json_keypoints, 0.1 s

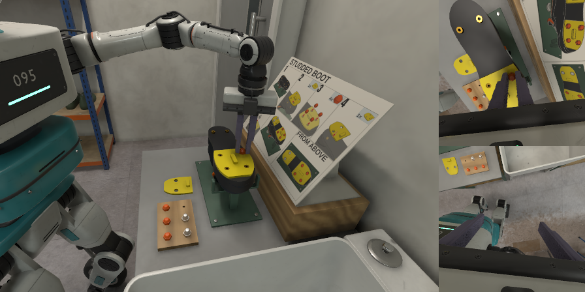R 235 -229 446, 0 0 -100, 0 -100 0, 128. L 572 170 179, 0 0 -100, 100 6 0, 17. Base. Camera 549 -387 536, -7 84 -54, 99 12 6
{"right": {"points": [235.3, -229.0, 566.4, 235.3, -155.0, 446.4, 235.2, -303.0, 446.4]}, "left": {"points": [571.7, 170.1, 299.0, 590.0, 171.3, 179.0, 553.1, 168.9, 179.0]}, "base": [0.0, 0.0, 0.000]}

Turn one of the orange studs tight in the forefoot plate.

{"right": {"points": [235.6, -229.3, 566.6, 235.6, -155.3, 446.6, 235.5, -303.3, 446.6]}, "left": {"points": [571.7, 170.1, 298.0, 580.6, 165.9, 178.0, 562.5, 174.3, 178.0]}}
